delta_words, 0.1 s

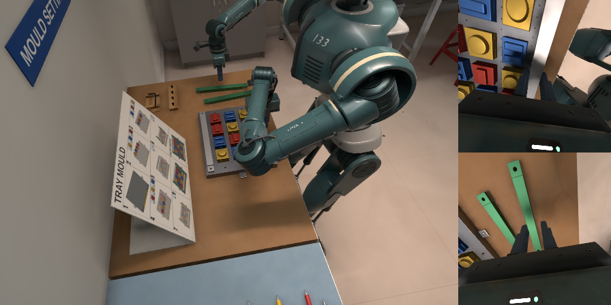R -85 766 1093, 0 100 0, -8 0 100, 26. L 72 773 788, 0 100 0, 99 0 16, 22. Base. Camera 832, -5 76 65, 100 6 0

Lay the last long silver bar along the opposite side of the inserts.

R down 4 near 2 tipaway 0 L down 1 close 22 B500500500
